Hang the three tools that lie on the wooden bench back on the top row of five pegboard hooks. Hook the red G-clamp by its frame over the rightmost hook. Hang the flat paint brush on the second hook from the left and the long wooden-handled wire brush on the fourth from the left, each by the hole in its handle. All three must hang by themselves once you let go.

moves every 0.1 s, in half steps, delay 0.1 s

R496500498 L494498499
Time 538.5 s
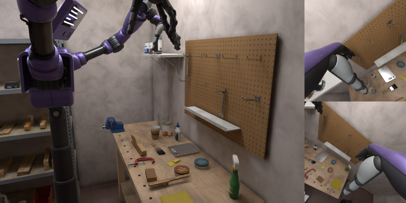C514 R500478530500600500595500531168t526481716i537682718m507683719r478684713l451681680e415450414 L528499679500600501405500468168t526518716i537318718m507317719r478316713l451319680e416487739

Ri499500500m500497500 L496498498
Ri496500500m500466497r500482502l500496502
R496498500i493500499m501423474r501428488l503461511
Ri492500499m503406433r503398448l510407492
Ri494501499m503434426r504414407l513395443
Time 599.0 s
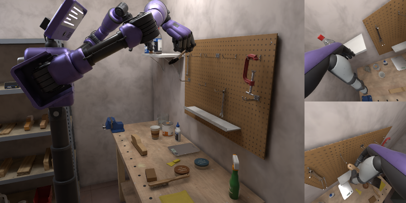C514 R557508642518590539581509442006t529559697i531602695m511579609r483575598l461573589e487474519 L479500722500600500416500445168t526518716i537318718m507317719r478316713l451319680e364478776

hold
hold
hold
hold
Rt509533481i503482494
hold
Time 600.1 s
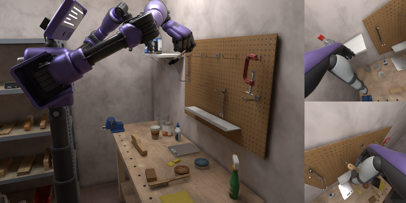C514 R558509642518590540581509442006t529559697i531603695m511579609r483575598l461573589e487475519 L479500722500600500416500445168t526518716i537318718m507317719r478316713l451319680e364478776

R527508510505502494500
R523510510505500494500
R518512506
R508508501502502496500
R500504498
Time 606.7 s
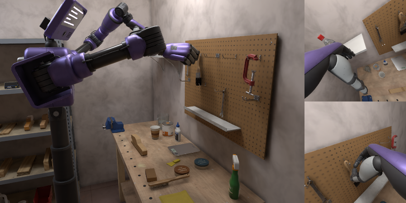C514 R573523646561558554576476440000t529568695i532598699m511576630r483571615l462568604e495490507 L479500722500600500416500445168t526518716i537318718m507317719r478316713l451319680e364478776

Rt500502500i500498500m500500501r499500500l501500500
Ri499501501m500500501l501500501
Rt499499502i499503503
Rt500501501i500500501
hold
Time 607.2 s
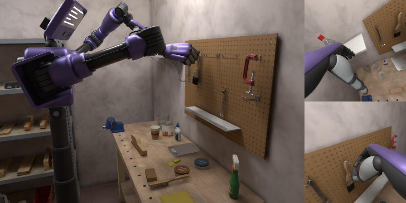C514 R573523646561558554576476440000t530571695i532598699m511576630r482571615l463568604e495490507 L479500722500600500416500445168t526518716i537318718m507317719r478316713l451319680e364478776

Rt500501500i500498500
Rt501509496i501493495m500500498r500500498l500500498
Rt502520490i503483488m500499494r500500495l501500495
Rt504526486i505477484r500500495l502501495
Rt503520490i504482489m500500494r500500495l502501495
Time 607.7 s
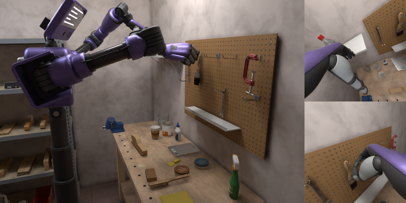C514 R573523646561558554576476440000t529575693i532594696m511576625r483571611l463569600e495490507 L479500722500600500416500445168t526518716i537318718m507317719r478316713l451319680e364478776

Rt502514493i503487492m500500494r500501495l501501496
Rt502509496i502492495m500500494r500501495l501501496
Rt499504497i497497497m500500495r500501495l500501496
Rt499499499i499500499m500500495r499501495l500501496
Rt499494501i499505501m500500495r499501495l500501496
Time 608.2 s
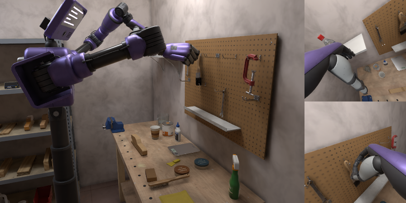C514 R573523646561558554576476440000t530575693i534596696m511576616r483571604l463571593e495490507 L479500722500600500416500445168t526518716i537318718m507317719r478316713l451319680e364478776

Ri499505502m500501495r500501495l500501496
Rm500502498r500502498l500501499
Rt501511496i501489495m500501503r500501502l500500502
Rt503523490i504476487r500501503
Rt504528486i505472483m500501500r500501500l500500501
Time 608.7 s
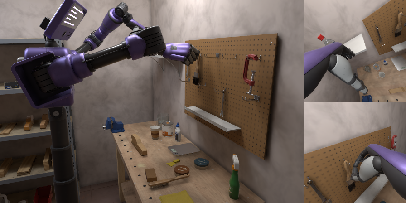C514 R573523646561558554576476440000t530576692i536595695m511577615r483573602l462572592e495490507 L479500722500600500416500445168t526518716i537318718m507317719r478316713l451319680e364478776

Rt503521489i501478487m500501495r500501496l500501497
Rt501516492i497484491
Rt503511494i504487493m500501495r500501496l500501496
Rt503507497i503492496m500501495r500501496l500502497
Rt500502499i497497498m500501495r500501496l499502497
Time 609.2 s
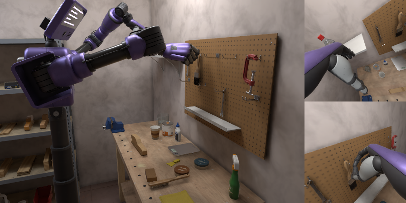C514 R573523646561558554576476440000t529576692i536594695m511579608r483574597l461573588e495490507 L479500722500600500416500445168t526518716i537318718m507317719r478316713l451319680e364478776

Rt500498500i498501500m500501496r500501496l499502497
Rt500493502i498505502m500501496r500502496l499502497
Rt500493502i499506502m500500502r500502501l501500501
Rm500498508r500500506l502497505
Rt501510496i501489495m500497512r500498509l502496508
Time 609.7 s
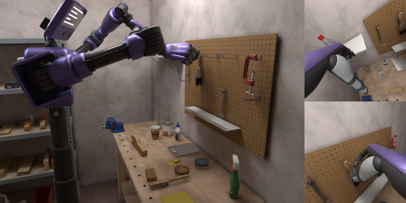C514 R573523646561558554576476440000t529568694i533601697m511579607r483576596l460574587e495490507 L479500722500600500416500445168t526518716i537318718m507317719r478316713l451319680e364478776

Rt504524489i504476487
Rt505529486i505472484m500500502r500499501l501499502
Rt503521490i499480489m500501495r500501496l500502497
Rt502515493i495488493
Rt505511495i504489494m500501495r500501496l500502497
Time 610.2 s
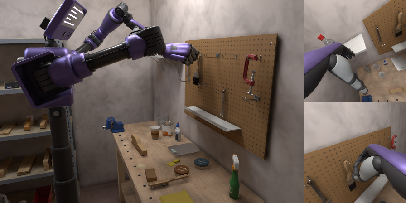C514 R573523646561558554576476440000t525576691i532593694m511578611r484575599l461573590e495490507 L479500722500600500416500445168t526518716i537318718m507317719r478316713l451319680e364478776

Rt505506497i504493496m500501495r499501496l499502497
Rt502501499i497498498m500501495r499501496l499502497
Rt501497501i497502501m500501496r499501496l499502497
Rt501493503i498506503m500501496r500502496l500502497
Rt501492503i499507503m500501502r500501501l501499501
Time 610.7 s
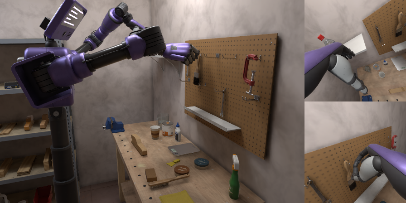C514 R573523646561558554576476440000t528572692i535596696m512580603r483576593l459577585e495490507 L479500722500600500416500445168t526518716i537318718m507317719r478316713l451319680e364478776

Rt500491502i499507502m500499505r500499502l501497503
Rt500486502i498512502m500495511r500497508l502495508
Rt500479502i496518501m500494517r501495512l502494516
Rt500481502i496516500m500499513r501496518l501496510
Rt500489500i497509499m499500511r500498513l501499505
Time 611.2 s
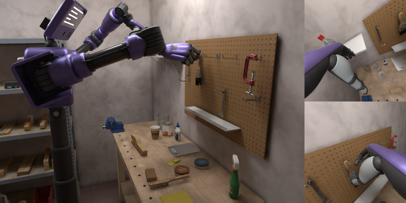C514 R573523646561558554576476440022t528548696i530617698m512574621r484571607l461569599e495490507 L479500722500600500416500445168t526518716i537318718m507317719r478316713l451319680e364478776

Rt501497499i499502499m499502509l501500503
R494496497t501501499i500499500r499500503l501500503
R492494495r499500502l501500503
R489490491t500502500i500498500l501500502
R483486486
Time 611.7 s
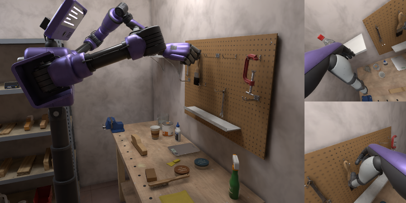C514 R572522646561558554576476440025t529546695i530618698m511576630r483571615l462569602e494489506 L479500722500600500416500445168t526518716i537318718m507317719r478316713l451319680e364478776

R476480482l501499502
R468476477i499499500e501500494
R462474473e499496490
R454474472t500501500e497494488
R449474469e497494488
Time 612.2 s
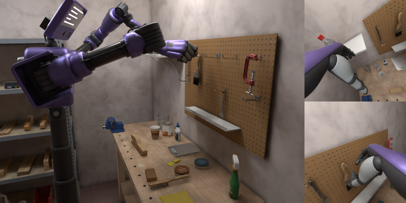C514 R565517640561557555576476440024t529547695i529618698m511576630r483570616l463568604e494487502 L479500722499600500416500446168t526518716i537318718m507317719r478316713l451319680e364478776

R445476469e497492488
R448476471
R454482478
R465488483
R479492490
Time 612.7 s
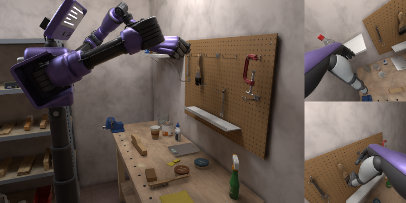C514 R552512632561557555576476440023t529548695i529618698m511576630r483570616l463568604e491482495 L479500722499600500416500446168t526518716i537318718m507317719r478316713l451319680e364478776

R488494495
hold
hold
hold
hold
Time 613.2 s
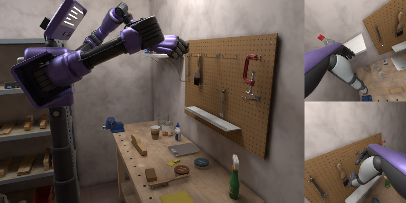C514 R551511632561558554576476440023t529548695i529618698m511576630r483570616l463568604e491481494 L479500722500600500416500445168t526518716i537318718m507317719r478316713l451319680e364478776

Rt500500501i500501502m500500501
Rt500492510i499512512m499502511
Rt499471521i501533521m498513548
Rt498448521i506552518m497558580
Rt498447510i509548506m498596572
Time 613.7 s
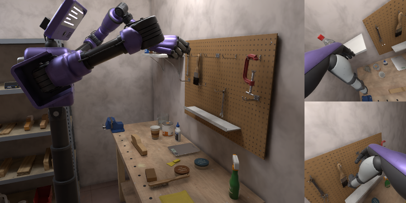C514 R551511632561558554576476440079t527518717i530655720m508591683r483570616l463568604e491481494 L479500722500600500416500445168t526518716i537318718m507317719r478316713l451319680e364478776

Ri509527498m501591536
Rt500484497i508510498m503546506
R494498499m503517499
Rm502505500
hold
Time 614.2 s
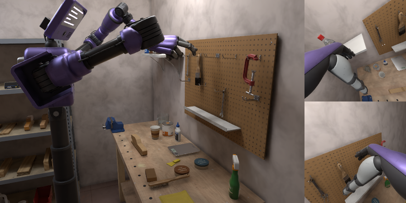C514 R550511632561558554576476440168t527482716i542683718m511682719r483570616l463568604e491481494 L479500722500600500416500445168t526518716i537318718m507317719r478316713l451319680e364478776

hold
hold
hold
hold
hold
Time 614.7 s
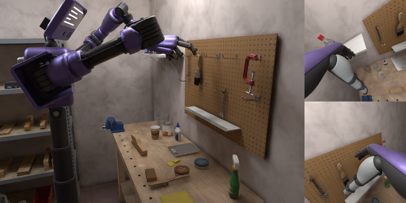C514 R550511632561558554576476440168t527482716i542683718m511683719r483570616l463568604e491481494 L479500722500600500416500445168t526518716i537318718m507317719r478316713l451319680e364478776

hold
hold
hold
hold
hold
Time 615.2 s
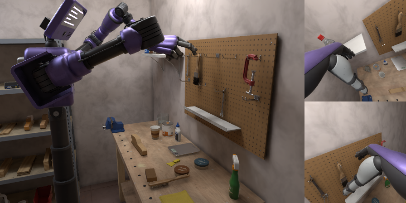C514 R550511632561558554576476440168t527482716i542683718m511683719r483570616l463568604e491481494 L479500722500600500416500445168t526518716i537318718m507317719r478316713l451319680e364478776

hold
hold
hold
hold
hold
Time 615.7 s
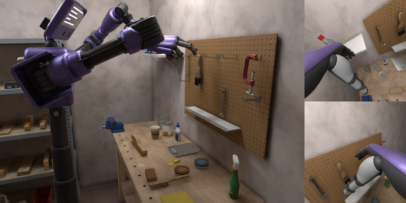C514 R550511632561558554576476440168t527482716i542683718m511683719r483570616l463568604e491481494 L479500722500600500416500445168t526518716i537318718m507317719r478316713l451319680e364478776

hold
hold
hold
hold
R483494482500500504500t500510501i500491501m500493500
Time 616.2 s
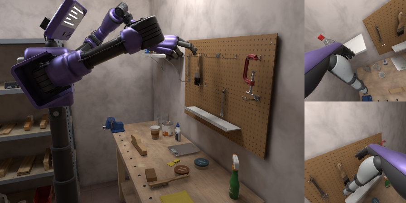C514 R550511632561558554576476440168t527482716i542683718m511683719r483570616l463568604e491481494 L479500722500600500416500445168t526518716i537318718m507317719r478316713l451319680e364478776

R469496463497502506500t500516501i500485501m500488500e500504482
R468520449495502510500t500515501i500487500m500488500e502512472
R473552443493502515500t499512500i500489500m500488500e509528471
R485578444492504519500t499513500i500488500m500488500e512540473
R494590449492506519500t500512500i500488500m500488500e514546479
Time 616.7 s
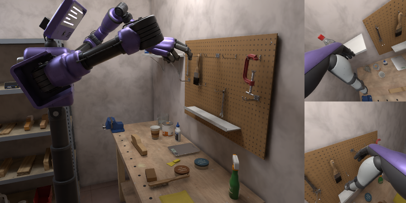C514 R544521619556566551577482439133t526504718i542662720m511664719r483570616l463568604e491483485 L479500722500600500416500446168t526518716i537318718m507317719r478316713l451319680e364478776

R496596455492506519500t500512500i500489500m500488500e515550485
R496596457492508517500t500511500i500488500m500488500e517552489
R494594457492508517500t500510500i500488500m500488500e515548493
R496592455492510517500t500509500i500488500m500488500e514548495
R498594456492510517500t500509500i500488500m500488500e514552497
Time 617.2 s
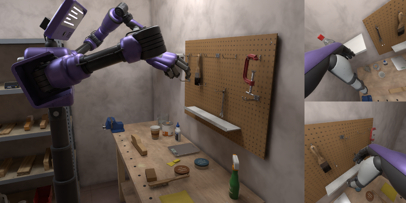C514 R543548606548576544575491434096t526521718i541642719m511645719r483570616l463568604e494494479 L479500722500600500416500446168t526518716i537318718m507317719r478316713l451319680e364478776

R498596460490510517500t500509500i500488500m500488500e514552499
R498596460490510517500t500509500i500488500m500488500e512548501
R496592459493510515500t500509500i500488500m500488500e510546501
R496590457493512515500t500509500i500488500m500488500e510546501
R494592455492512517500t500510500i500488500m500488500e510548505
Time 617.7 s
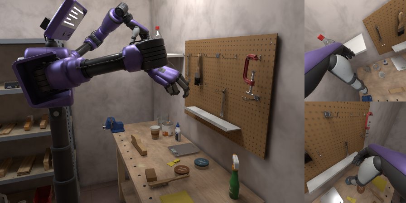C514 R543575594540585535569497428063t526535718i541622720m511625719r483570616l463568604e496506476 L479500722499600500416500445168t526518716i537318718m507317719r478316713l451319680e364478776

R496592457493512515500t500510500i500495500m500488500e510548505
R498594458491514515500t500510500i500494500m500495500e511552511
R496592455491514515500t500504500i500499500m500500499e509552511
R496592455493514515500t501510498i499492499m500495499r500500498l500500498e507552511
R494592453493514515500t500503500i500499500m500497500r499500500l501500500e505550507
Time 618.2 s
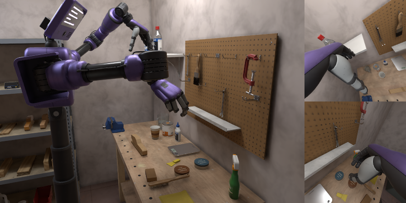C514 R542602582530592525560502420041t527547717i541613719m511616718r483570615l463568604e497518474 L479500723499600500416500445168t526518716i537318718m507317719r478316713l451319680e364478776

R494590453491514515500t500509498i500495499m500497499r500500499l500500499e507548511
R494590453491514515500t501523494i499490497m499491497r500501496l500501497e505550514
R496590457491514513500t500502500i500499500m500499500r501500500l500500501e507548517
R490598455491514515500t501507498i499498499m500495499r500500497l501500498e505554516
R496586457493514513500t499486504i501508502m501506503r500500503l501500503e504546520
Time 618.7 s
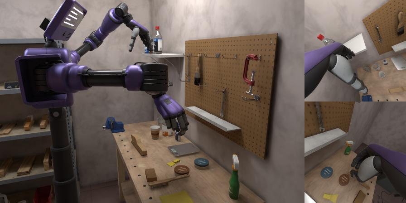C514 R541628569520597515548504412022t527560715i541607718m511609717r483570613l463569603e497529473 L479500722500600500416500445168t526518716i537318718m507317719r478316713l451319680e364478776

R492592453491514515500i501506501l501500502e502554518
R492594455491514513500m500505502e502556522
R496592459491512511500e502552526
R492598459491512511500e501558530
R493596463493510509500t500499500e500556528
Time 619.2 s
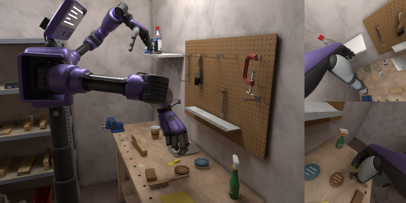C514 R539655556507600504536502407036t526551718i542613719m511613720r483571616l463568604e497542475 L479500722500600500416500445168t526518716i537318718m507317719r478316713l451319680e364478776

R495594469493508509500e499556534
R494586475495508506500e499554536
R495578484498506504500e499550538
R497562492
R496544496500500500500
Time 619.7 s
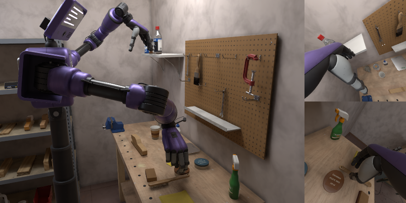C514 R538679550499600500529500404036t526551718i542613719m511613720r483571616l463568604e496554479 L479500722500600500416500445168t526518716i537318718m507317719r478316713l451319680e364478776

R496522498
R496504500
hold
hold
hold
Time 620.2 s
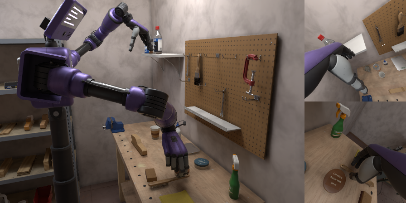C514 R538682550500600500529500404036t526551718i542613719m511613720r483571616l463568604e496556480 L479500722500600500416500445168t526518716i537318718m507317719r478316713l451319680e364478776

hold
R500498498
hold
hold
R498498500
